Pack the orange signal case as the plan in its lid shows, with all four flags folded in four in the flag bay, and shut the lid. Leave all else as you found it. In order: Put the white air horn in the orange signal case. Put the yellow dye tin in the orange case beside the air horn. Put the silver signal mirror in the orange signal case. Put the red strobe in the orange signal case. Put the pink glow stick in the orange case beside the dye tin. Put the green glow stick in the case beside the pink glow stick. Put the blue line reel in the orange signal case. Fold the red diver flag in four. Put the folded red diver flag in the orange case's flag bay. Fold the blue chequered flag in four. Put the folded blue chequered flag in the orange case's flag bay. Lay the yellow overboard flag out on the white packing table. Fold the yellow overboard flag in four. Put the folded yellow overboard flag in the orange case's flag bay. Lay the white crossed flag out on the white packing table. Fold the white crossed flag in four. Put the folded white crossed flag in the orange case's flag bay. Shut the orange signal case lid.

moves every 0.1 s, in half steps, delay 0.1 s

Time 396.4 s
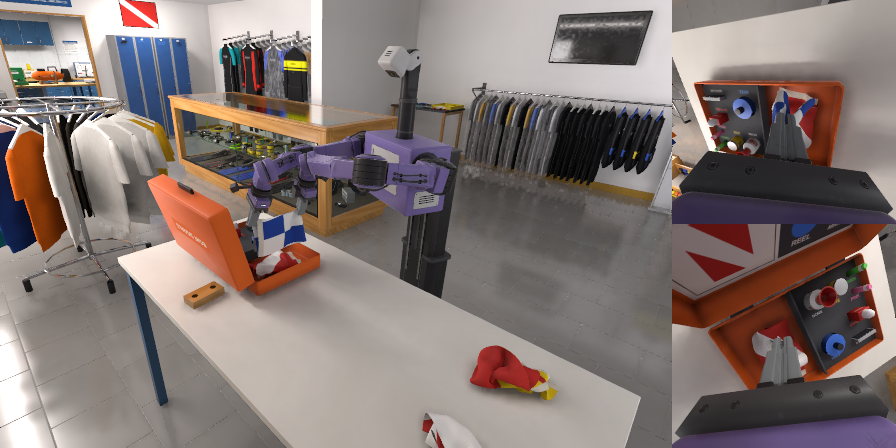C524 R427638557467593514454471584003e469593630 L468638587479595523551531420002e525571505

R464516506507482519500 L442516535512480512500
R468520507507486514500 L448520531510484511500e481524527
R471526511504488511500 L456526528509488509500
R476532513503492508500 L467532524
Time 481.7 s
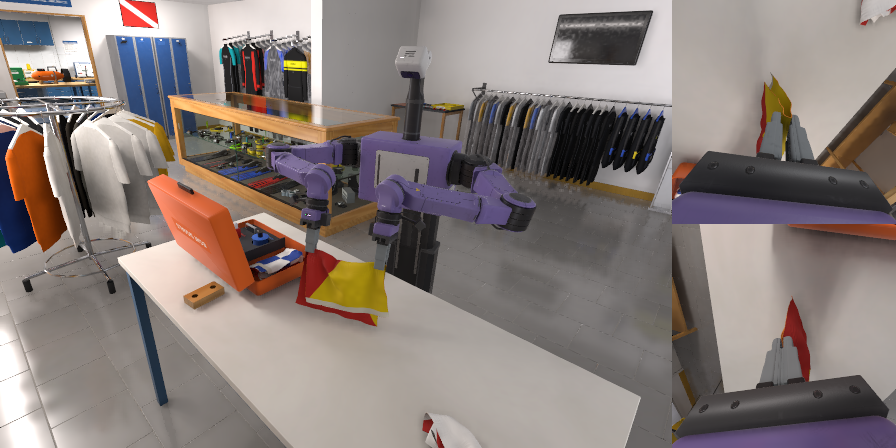C524 R484634504487596477542526587003e450583590 L534634479487597478458475413012e624593488

R484500520490542503500 L454500438489542504500
R487500518490538503500 L458500445489538504500
R490498515493530504500 L468498458491530505500
R492500511495522503500 L476500470493522504500e489512501
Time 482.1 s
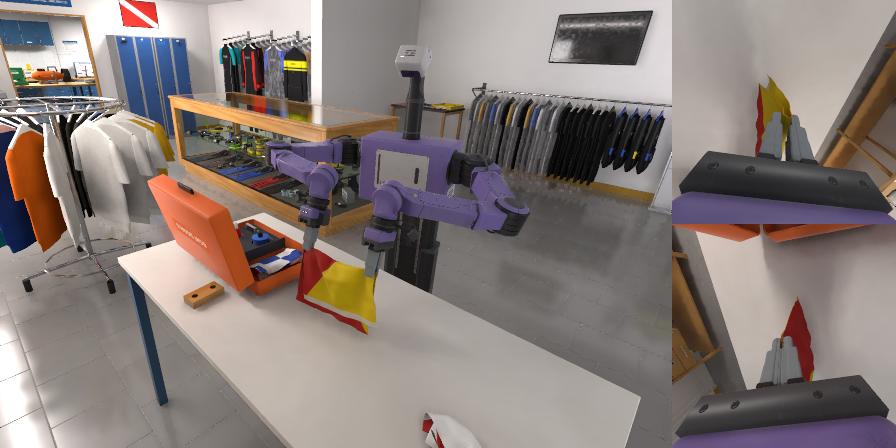C524 R481634507479595476560532573003e449581592 L526634469480595476440469427012e620596488

Le494512501
L495500491498506501500
R498498501500502500500 L496498497
hold
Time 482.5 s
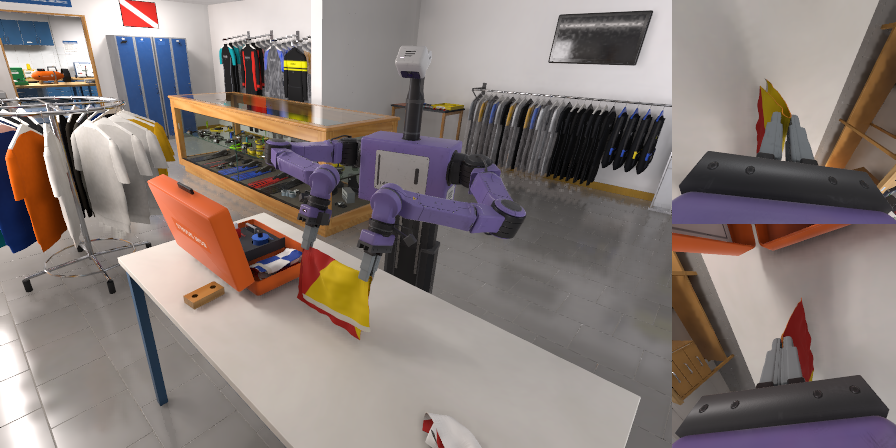C524 R481634508476594476566534566003e449580592 L523634465476594476433466434011e618598489

hold
hold
hold
hold
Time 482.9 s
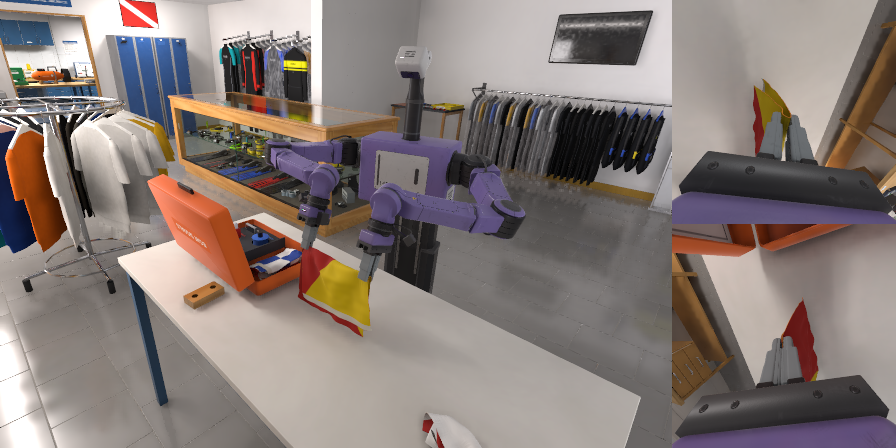C524 R480634508476594476567534566003e449580592 L523634465476594476433466434011e618598489

hold
hold
R501500502
hold
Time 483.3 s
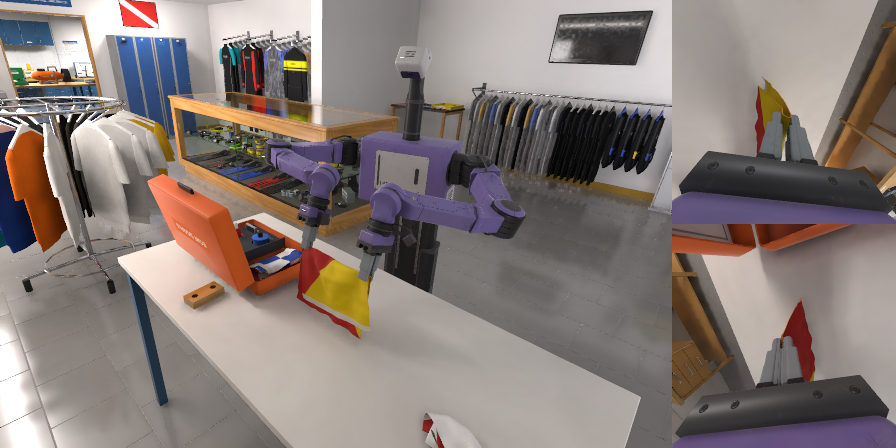C524 R480634508476594476567534566003e449580592 L523634465476594476433466434011e618598489

hold
hold
R500500500
hold
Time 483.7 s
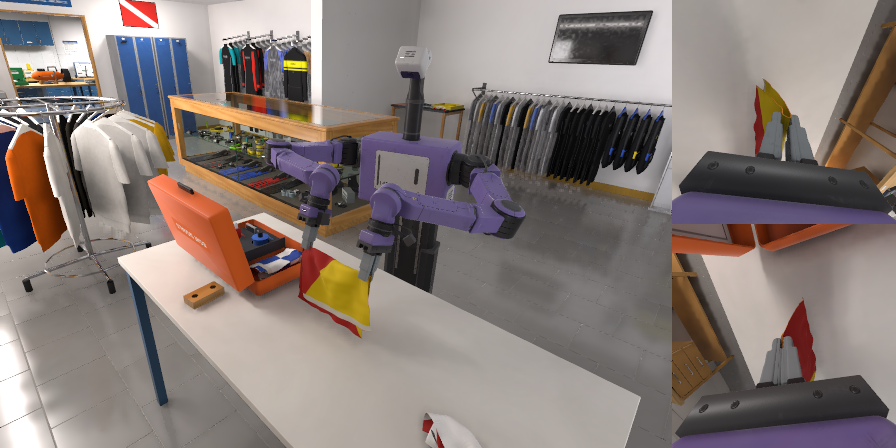C524 R480634508476594476567534566003e449580593 L523634465476594476433466434011e618598489

hold
R500502500498500501500 L500502500498500501500
R501506502497500502500 L501506502497500504500
R504514503496500505500 L504516503496500505500
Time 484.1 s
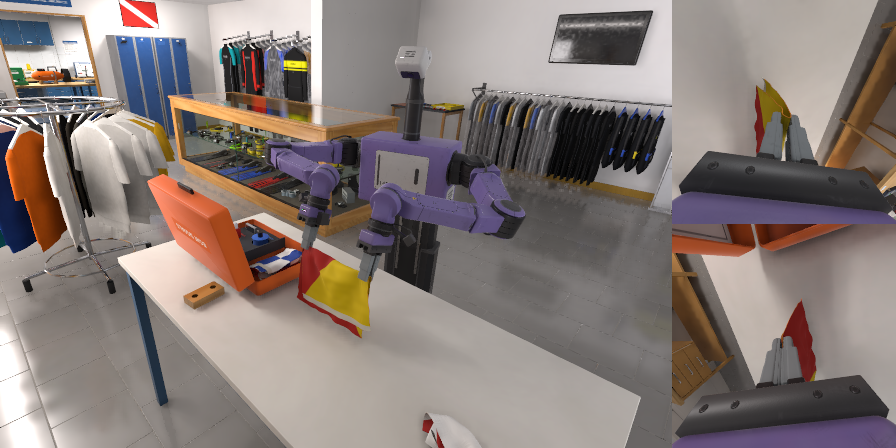C524 R480634508476594476567534566003e449580593 L523634465476594476433466434011e618598489

R508522507494500506500 L508522507494500506500
R514532513492500507500 L514532513492500507500
R521540521492500507500 L521540521492500507500
R527546528492500507500e496522505 L527546528492500507500e549530509
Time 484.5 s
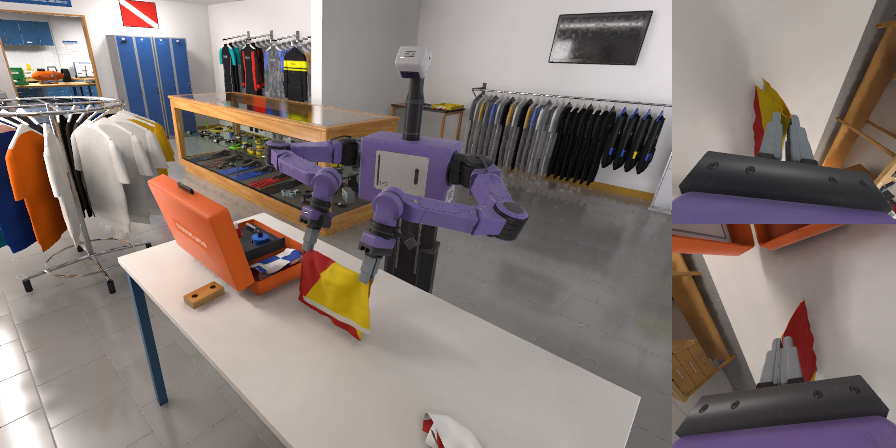C524 R481637509473593473566538565003e449581593 L524637466473593473434462435011e621599489

R533550534494500506500e497524504 L533550534494500506500e550530511
R538554539496500505500e500526500 L538554539496500505500e549532514
R540558544e500524500 L542558543
R544562546e503524496 L544562546
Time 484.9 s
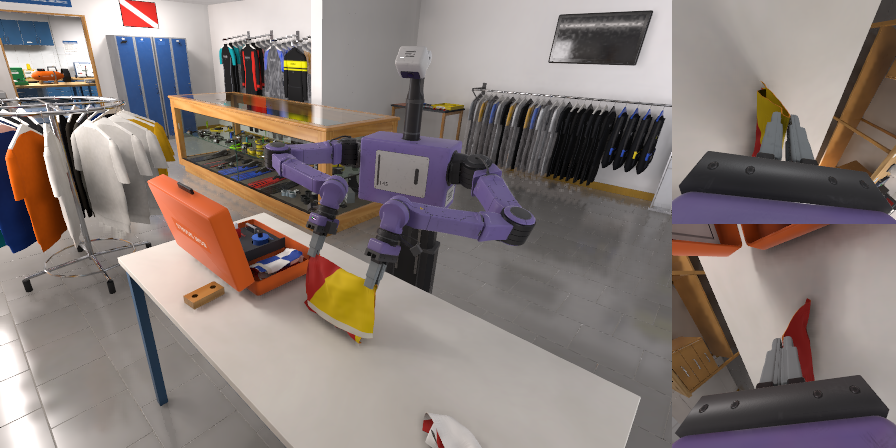C524 R486645513470591470564542564003e448585594 L528644471470590470436457436011e628604490

R548564549e505528493 L548564549
R549564551 L549566551502500499500
R550566552502500499500 L550566552
R552566551 L550568552
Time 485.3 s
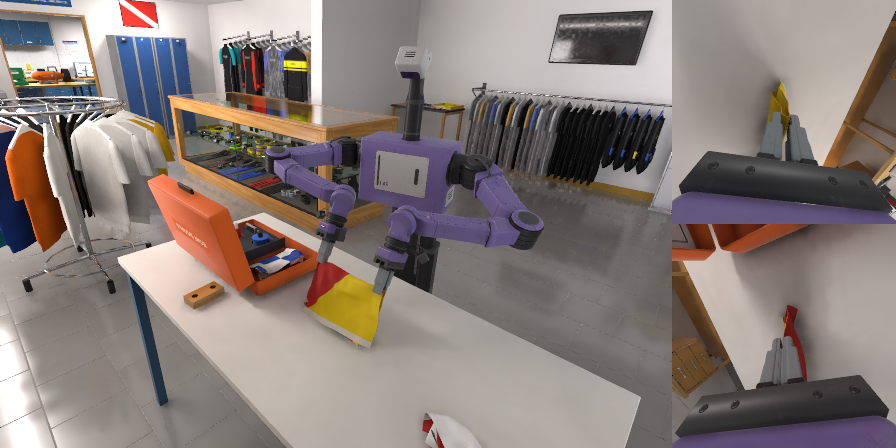C524 R493654521469590470564543564003e449589593 L535654478469590469436457437011e636608493

R552568551e510536485 L550568552502500499500
R550568552502500499500e514538483 L552566551
R550566552e515544485 L550566552503500496500
R550566552501500497500 L550566552
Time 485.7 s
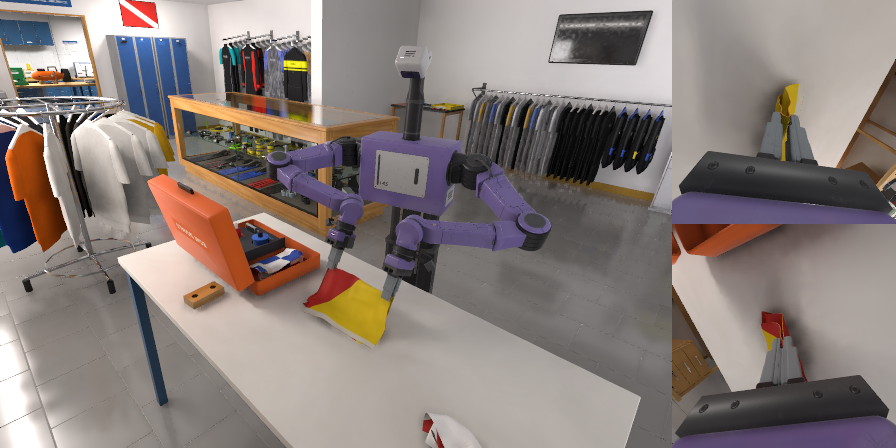C524 R501665528470591470564542564003e450594590 L543665485470590470436457436011e643610495

R550566552501500497500 L550568552e540520526
R550564552503500496500 L549566551502500499500e538520527
R548562549 L549562551503500498500
R546556545504500495500 L544556546505500497500
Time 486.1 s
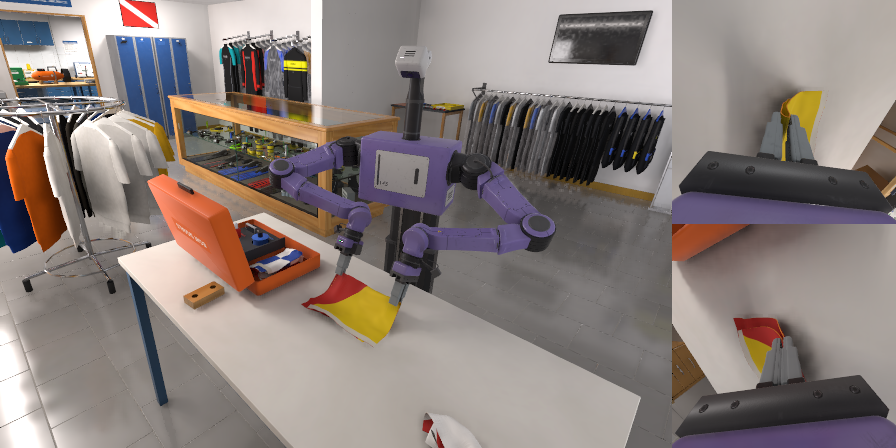C524 R508675536471591471565541564003e453600588 L551675493471591471435459436011e649613499

R539550542506500494500 L539550542506500494500
R533542534508500493500 L534542536508500493500
R527532528508500493500 L527532528507500492500
R521522521506500494500 L521522521
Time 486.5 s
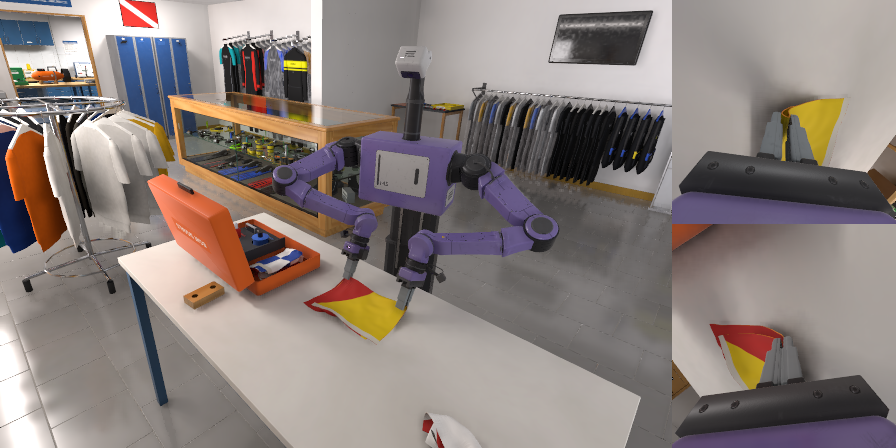C524 R515683543473592473566538565003e455605586 L558683500473592473434462435011e653614502

R513514516504500495500 L514516513504500495500
R508508510
hold
R501502502
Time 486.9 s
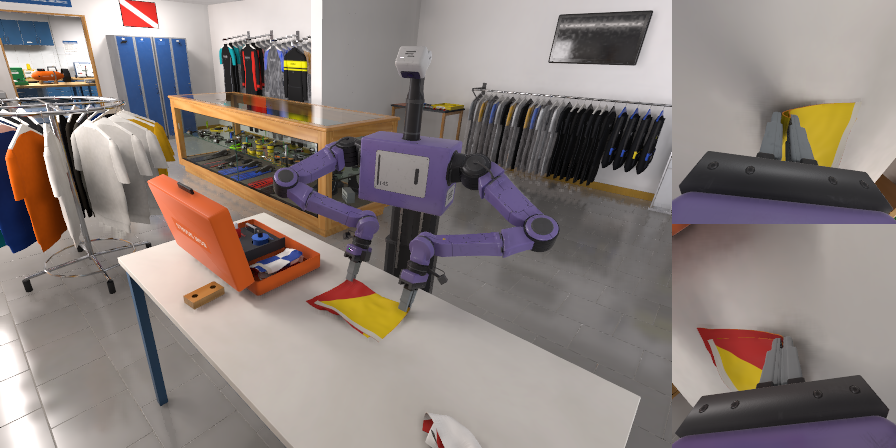C524 R518686545475594476567534566003e456607585 L560686503475594476433465434011e654615502

hold
hold
R498494497e498504505 L496494497
R494488494498500501500 L494488494498500501500
R488476486497500504500 L486476487497500504500
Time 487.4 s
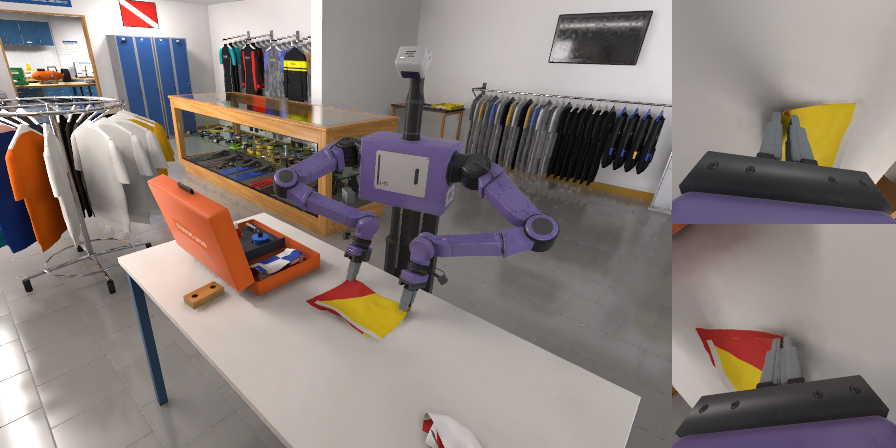C524 R518686545476594476567534566003e456607585 L560686502476594476433466434011e654614502

R479466479496500505500 L480464481496500505500
R469450469494500506500 L470450471494500506500e491494491
R462438461494500506500 L462438461494500506500e483492486
R453426453 L453426453e473490481
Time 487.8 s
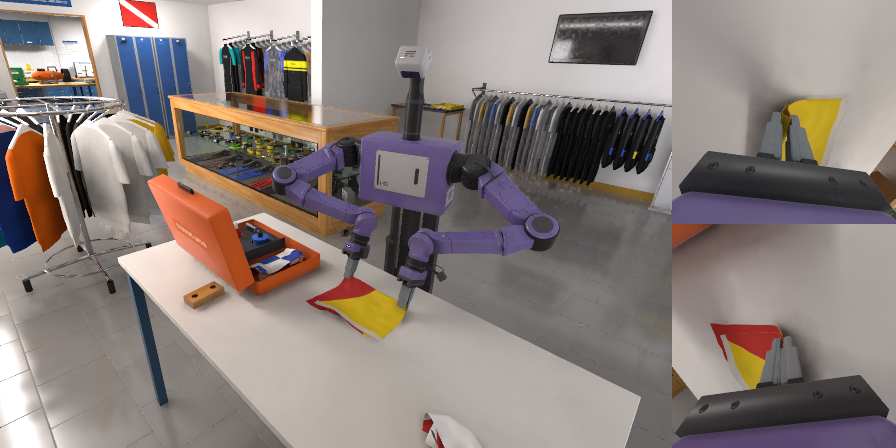C524 R515681542474593474566537566003e455605586 L557681499473593474434463435011e653613501

R447420447 L447420447
R443414443 L443414443498500501500
R441414439498502501500e480450522 L442412441498500501500
R441412439e480452525 L441410439
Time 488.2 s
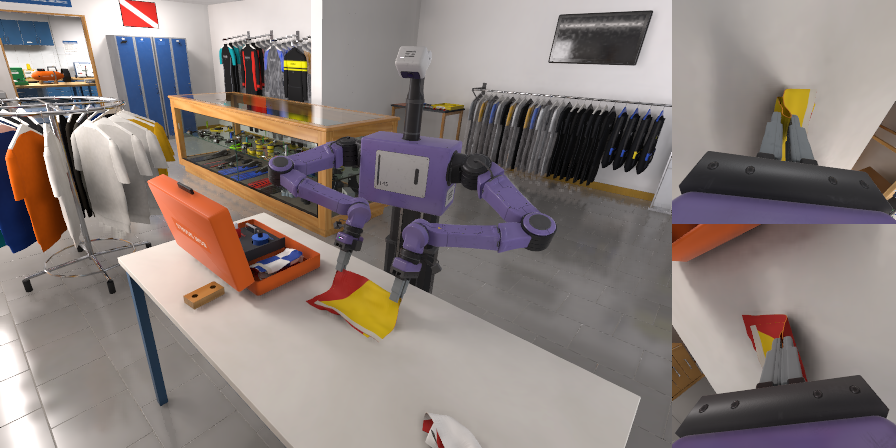C524 R507669534472592473565539565003e452597589 L549669491472592472435461435011e648611498

R441412439e485460522 L441410439498500501500
R441410439498500501500 L441410439
R441412439 L441412439e443478477
R441414439 L441414439499500503500
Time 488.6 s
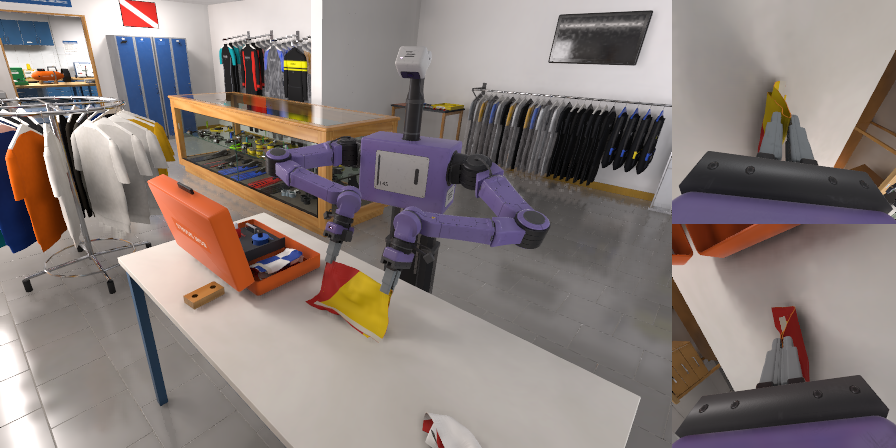C524 R497655525472592472565540565003e449590592 L540655482472592472435460435011e640607493

R442418441 L442418441
R446424443e497472506 L445422442
R446430445e499478503 L446430445500500500500
R447436447500500500500e503484496 L448436449501500497500
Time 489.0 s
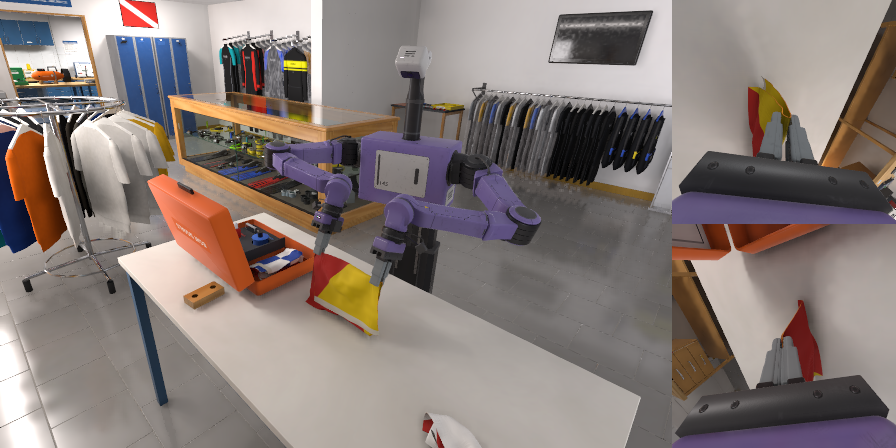C524 R488642516472592472565540565003e448583594 L531642473471592472435460436011e631603490

R450442448502500499500 L449442450
R453448453 L454448455503500496500e439476493
R461454460502500499500 L461454460e447482495
R469464469502500499500 L471464468
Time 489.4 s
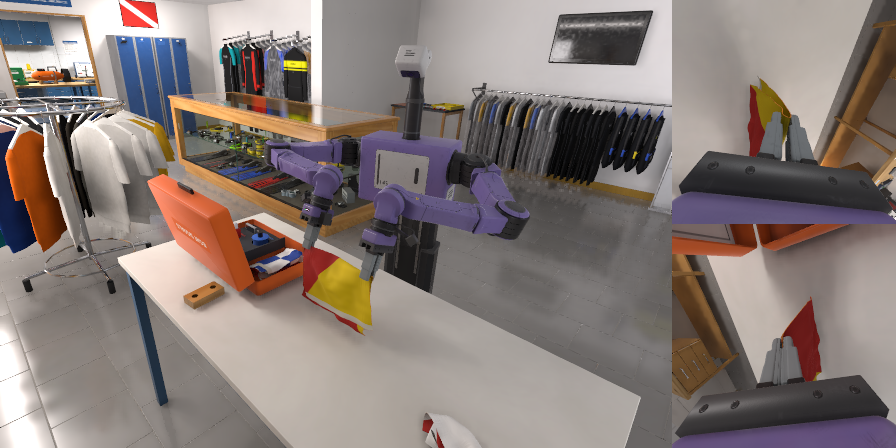C524 R480634508473592473565539565003e448581593 L523634466473592473434462435011e621598489

R478474478 L478474478
R488484486 L487484489500500500500
hold
hold
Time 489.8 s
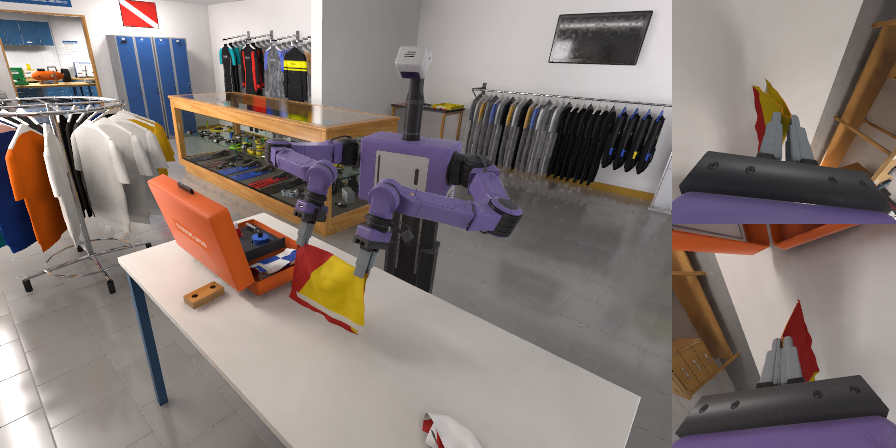C524 R477630505473593474566538565003e449580592 L519630462473593473434462435011e616597488

hold
hold
L500500500
hold
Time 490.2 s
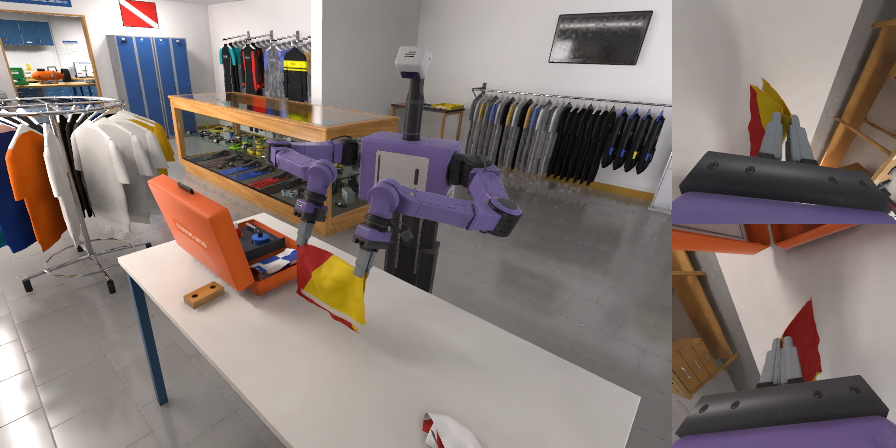C524 R477629505473593474566538565003e449579592 L519630462473593473434462435011e615596488

hold
hold
hold
hold
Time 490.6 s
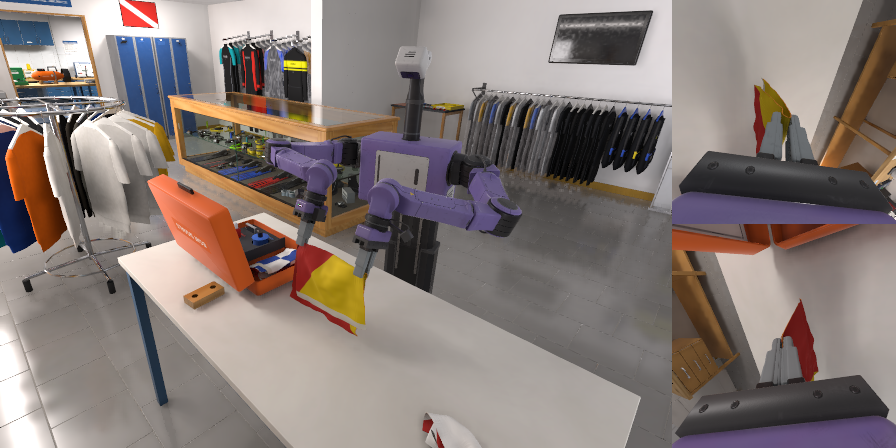C524 R477629505473593474566538565003e449579592 L519630462473593473434462435011e615596488

hold
hold
hold
hold
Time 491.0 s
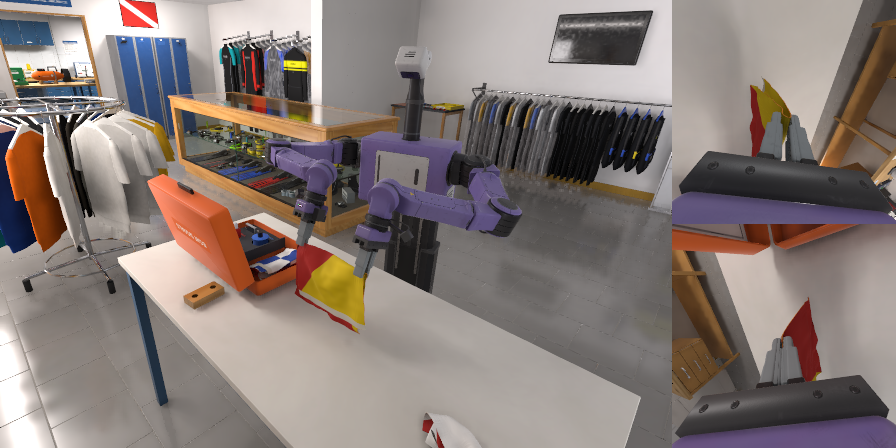C524 R477629505473593474566538565003e449579592 L519630462473593473434462435011e615596488

hold
hold
hold
hold
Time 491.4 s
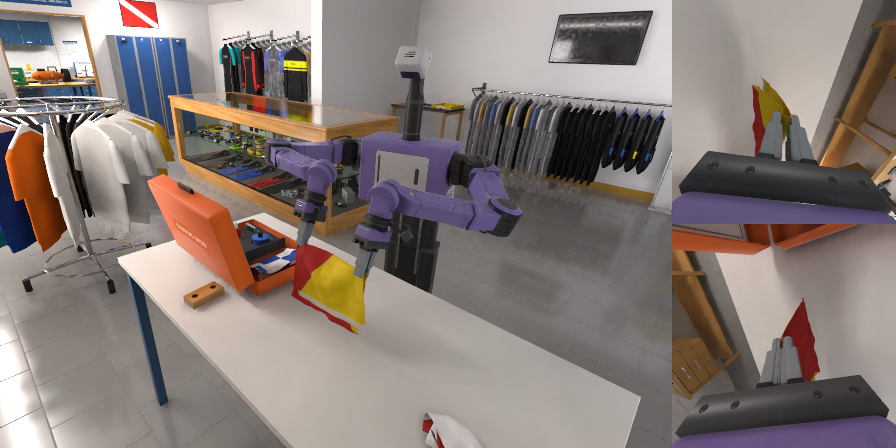C524 R477629505473593474566538565003e449579592 L519630462473593473434462435011e615596488

hold
hold
hold
hold
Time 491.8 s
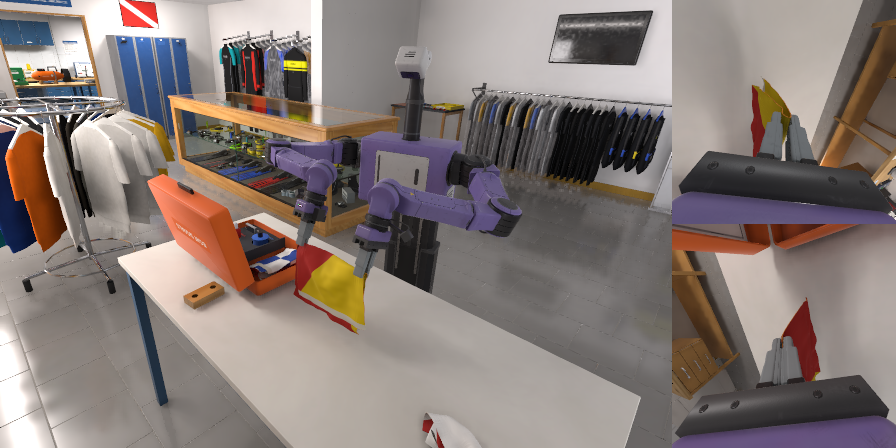C524 R477629505473593474566538565003e449579592 L519630462473593473434462435011e615596488

hold
hold
hold
hold
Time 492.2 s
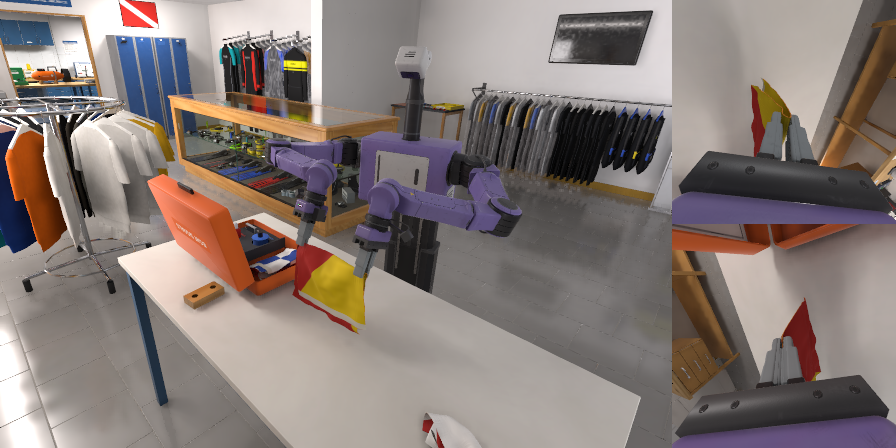C524 R477629505473593474566538565003e449579592 L519630462473593473434462435011e615596488

hold
hold
hold
R501504502
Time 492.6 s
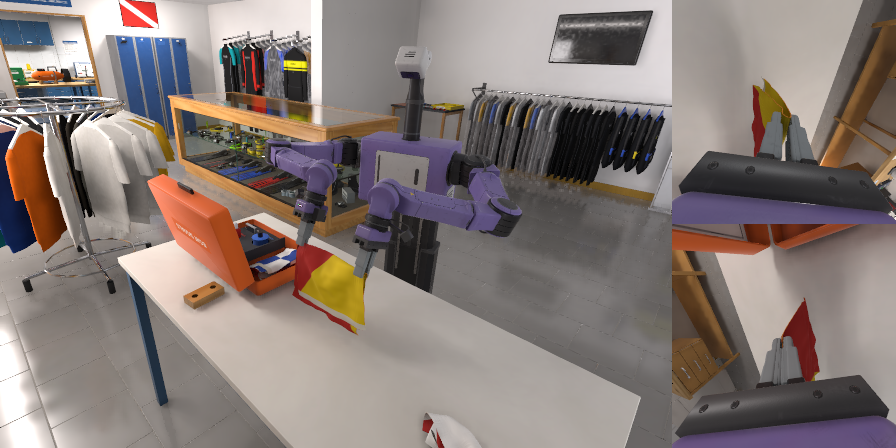C524 R477629505473593474566538565003e449579592 L519630462473593473434462435011e615596488

R500510500
R500522500 L500500500
R502532499498500501500 L500502500499500503500
R503542501497500502500 L499504503497500504500
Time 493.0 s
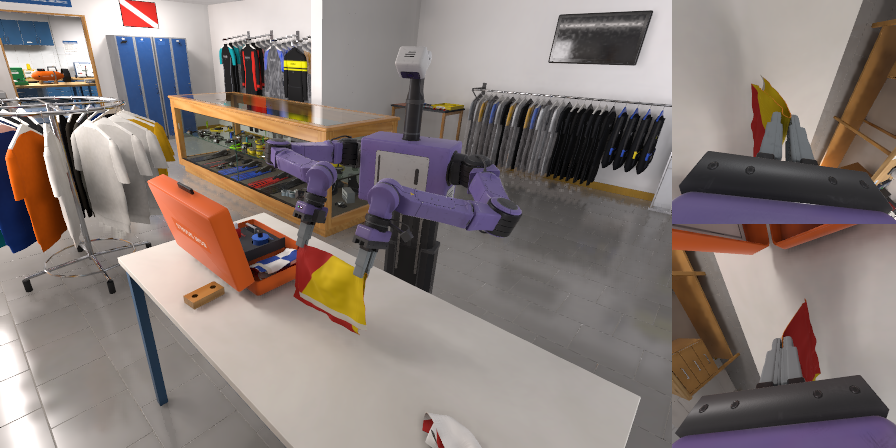C524 R477631505473593474566538565003e449580592 L519630462473593473434462435011e615596488

R505548502495500503500 L502504503
R508548507 L506506510497500502500
R514544513497500504500 L512508514497500502500
R521538521497500504500e496520505 L519510522497500502500
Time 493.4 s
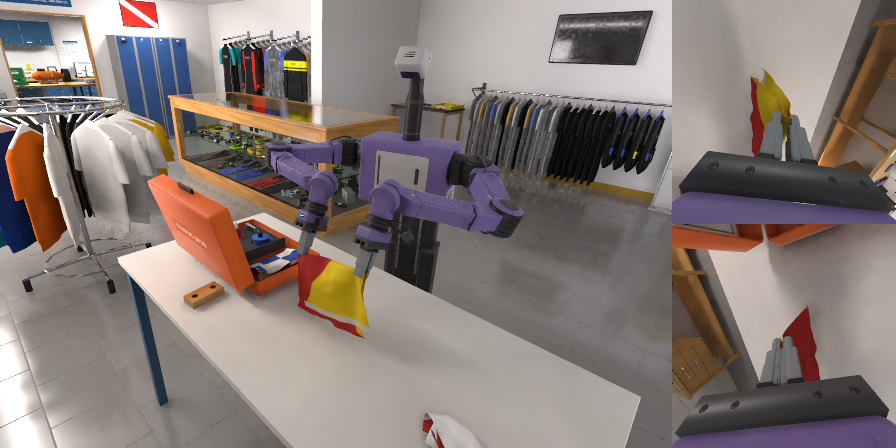C524 R478638505472592472565540564003e449582592 L520630463472592472435460435011e616597488

R526530527497500504500 L526512527497500504500
R532526533497500502500 L532514533497500504500e543514503
R536524535497500502500 L534516536
R537522537 L535518538498500501500
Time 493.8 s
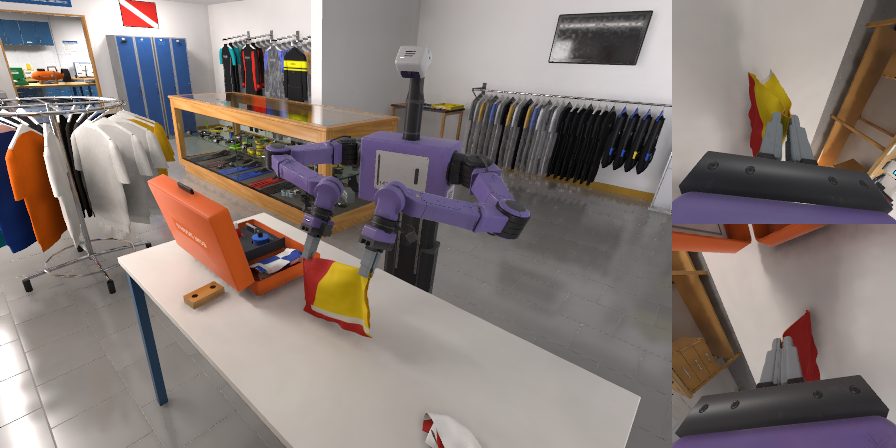C524 R482643509470591470564542564003e449585592 L523632467470591470436458436011e621598489

R536522535499500503500 L534520536498500501500
R534524536 L536524535498500501500
R534524536 L536530535
R534524536e500512500 L536534535e540518510
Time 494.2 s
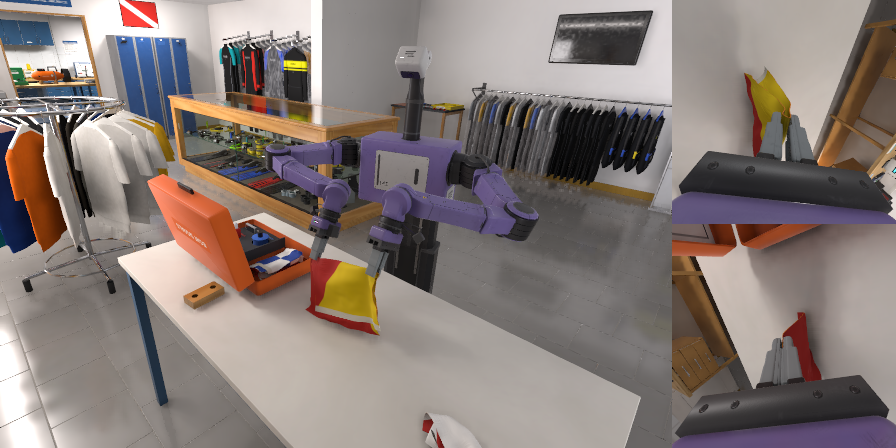C524 R487647514469590470564543563003e448586593 L529635472469590469436456437011e628600489

R534524536500500500500 L534536536
R530524534 L532534533
R527522528 L527530528
R522516522 L522524522
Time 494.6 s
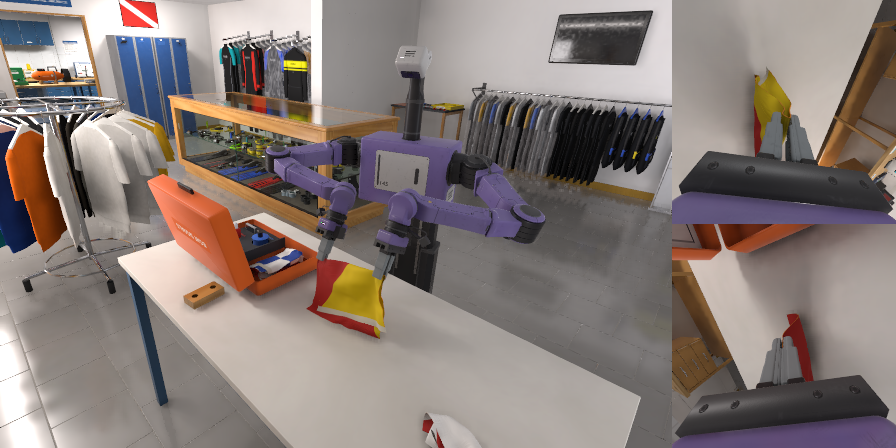C524 R492651519469590469564544563003e448587593 L534641477469590469436456437011e634602490

R516512516 L516518516
hold
hold
hold
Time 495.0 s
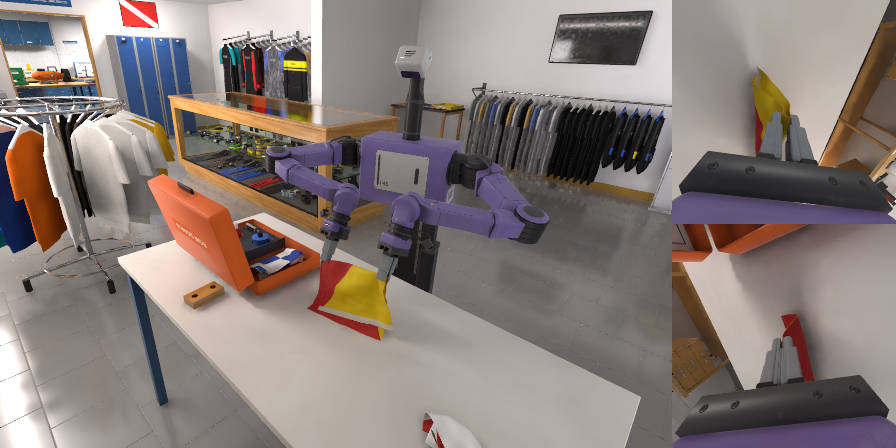C524 R495653522469590470564543563003e449588592 L537644480469590469436456437011e637603491

hold
hold
hold
hold
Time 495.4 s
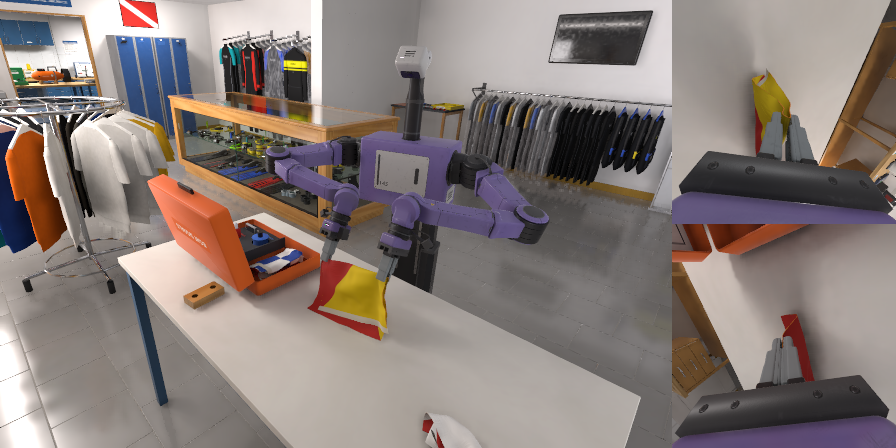C524 R495653522469590470564543564003e449588592 L537644480469590469436456437011e637603491

hold
hold
hold
hold
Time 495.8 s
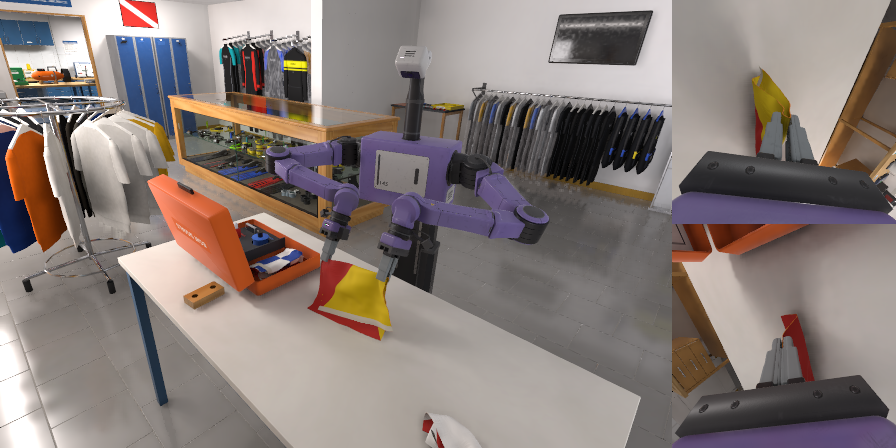C524 R495653522469590470564543563003e449588592 L537644480469590469436456437011e637603491

hold
hold
hold
hold
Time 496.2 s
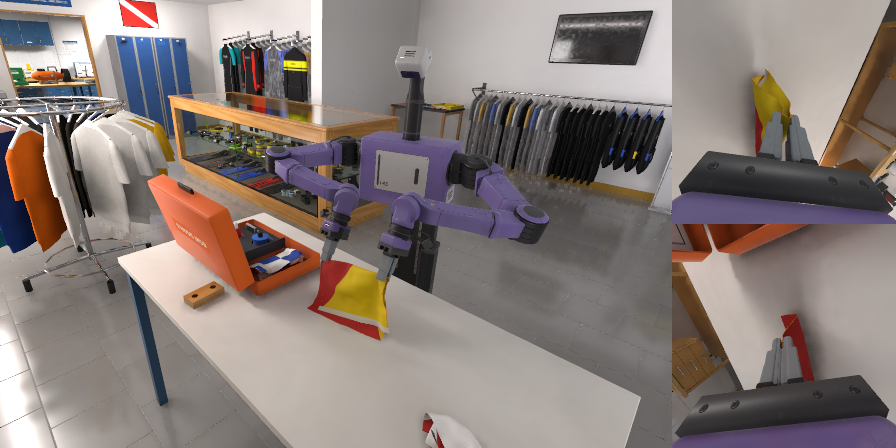C524 R495653522469590470564543563003e449588592 L537644480469590469436456437011e637603491

R505504504 L505506504
R510510510 L509514509
R518520520 L520526519
R526528527 L526538527e527516512
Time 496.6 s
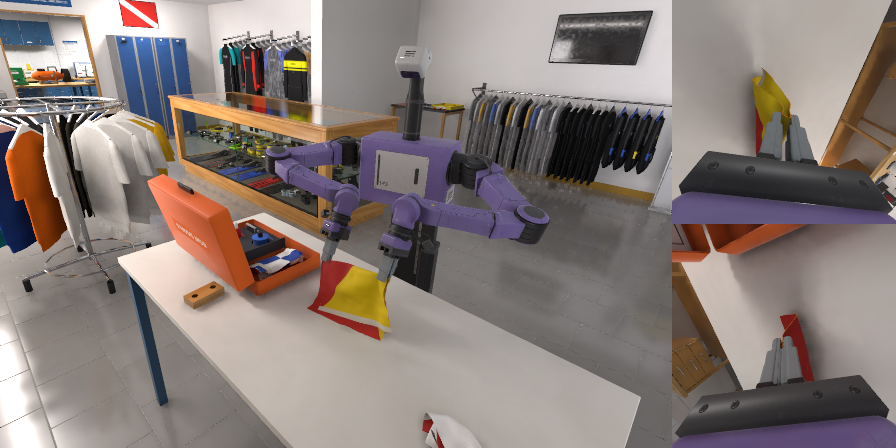C524 R496653523469590469564543563003e449588592 L537645480469590469436456437011e637603492

R535538538e505522493 L536550535e537520516
R540544544e508528489 L541560541502500499500e538524520
R545548548502500499500e508528486 L546566545
R546550550e510530485 L548568549
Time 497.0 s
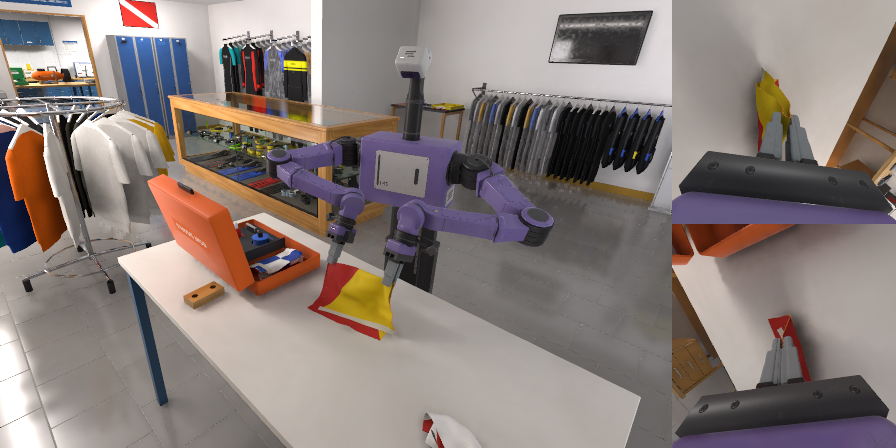C524 R501659528469590469564544563003e450590591 L543653485469590469436457437011e642606494

R546550550503500496500 L548570549503500498500
R546552550 L548570549
R547552547503500496500 L548570549503500496500
R545554548503500496500 L547568547503500496500
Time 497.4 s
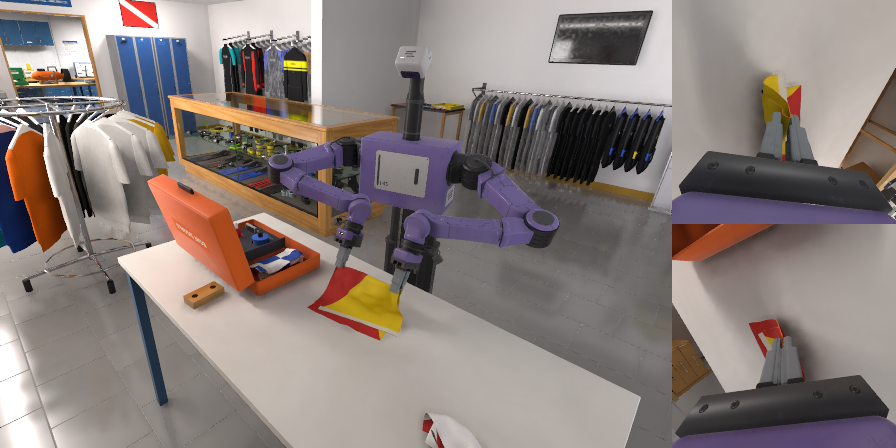C524 R508667535470591470564542564003e451595588 L550663493470591470436458436011e649608497

R547554547504500495500e520540482 L547568547504500495500
R545554548e521542484 L545568548504500495500
R545554548504500495500e522544486 L544566546504500495500
R543550545504500495500e522540486 L543562545506500494500
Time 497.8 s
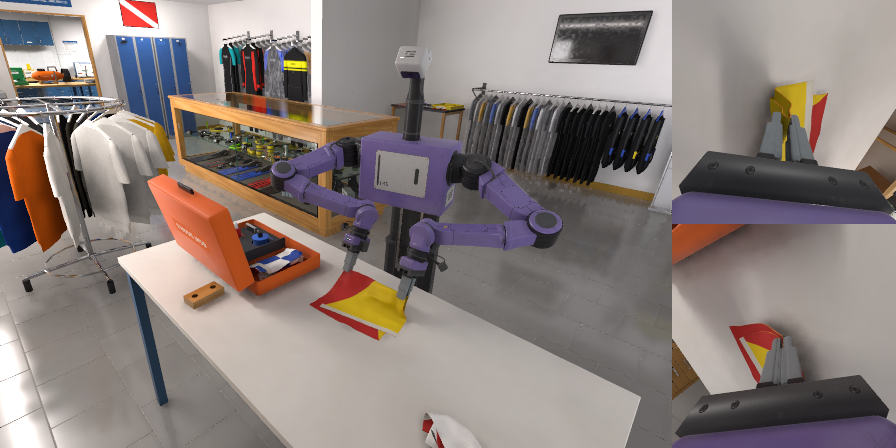C524 R515675543472592472565540565003e454600585 L558674500472592472435460435011e654610500

R539548542506500494500e519536489 L539556542506500494500
R535542538508500493500e517532493 L537550537508500493500
R529536532510500492500 L529540532508500493500
R524528526508500493500 L525532525508500493500
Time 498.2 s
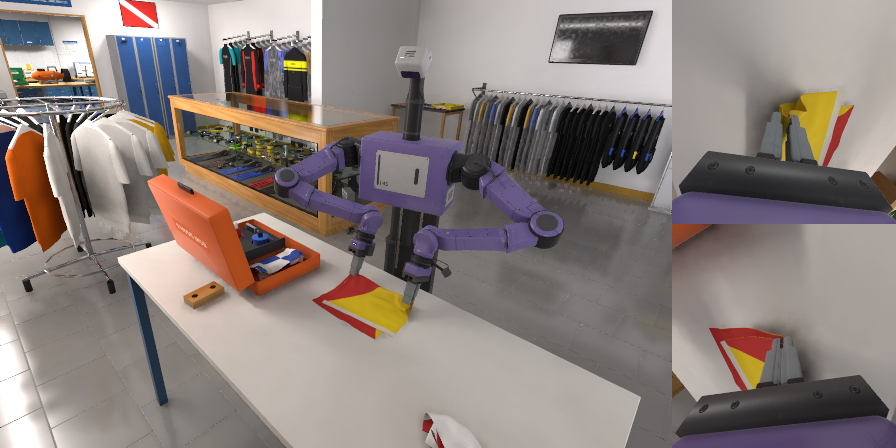C524 R521683549475593475566536566003e457606583 L564683506475593475434464434011e657612503

R517520518506500494500 L517522518506500494500
R513514511504500495500 L512516514504500495500
hold
R505504504
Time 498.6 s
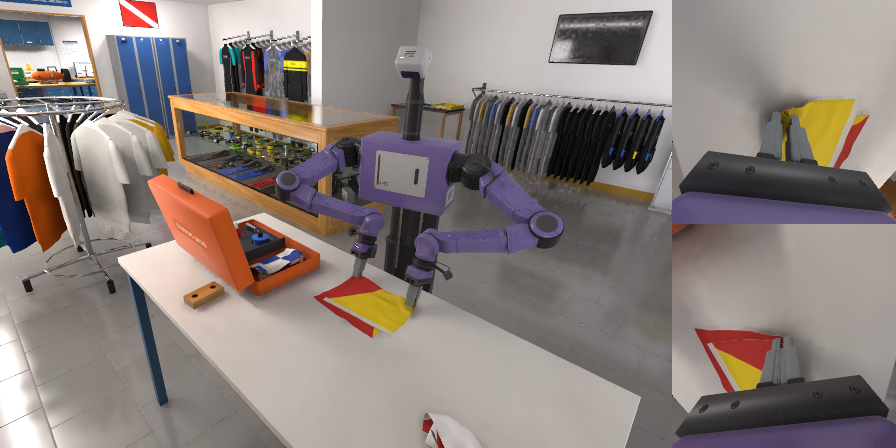C524 R524686552477595478567532567003e458609583 L567686509478595478433468433012e658613504

R501502502
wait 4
L500498500500500500510
hold
L502496499500500500513
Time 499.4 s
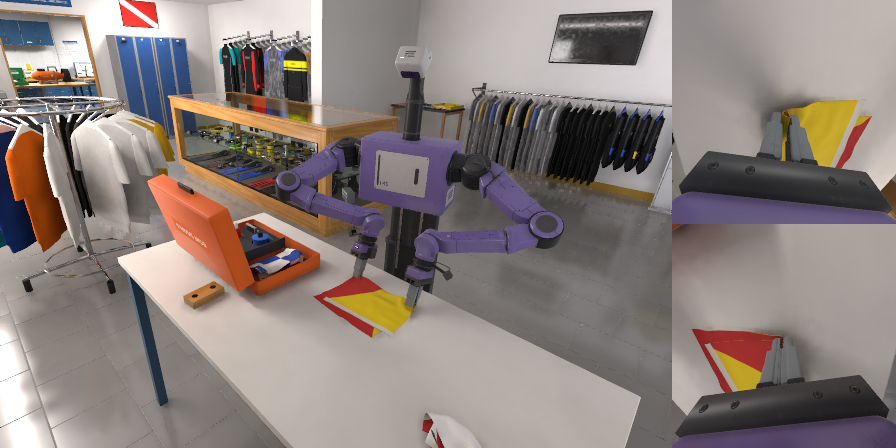C524 R524687552478595478567531567003e459609583 L567686509478595478433469433012e658613504

L503492501
L503486501500500500516e507500505
L504478503502500499500
L502468503503500496500
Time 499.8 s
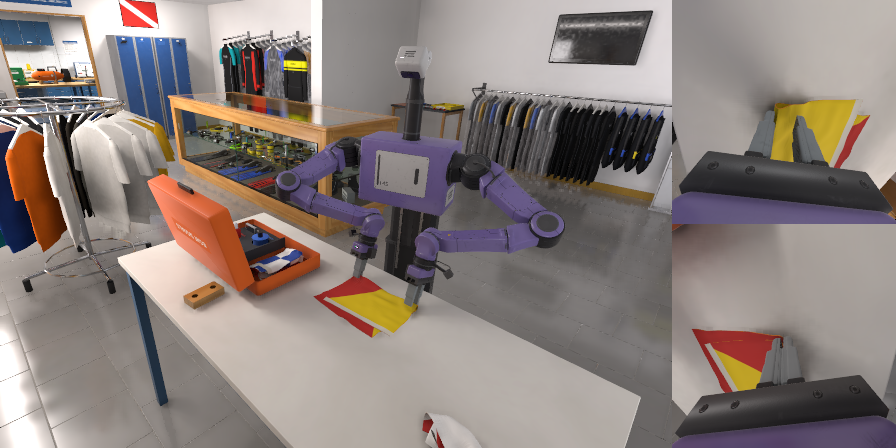C524 R524686552478595478567531567003e459609583 L567685509478595478433469433028e659612504

L498460501506500494500
L490458494510500490500
L479464482515500485500
L465472469519502480496
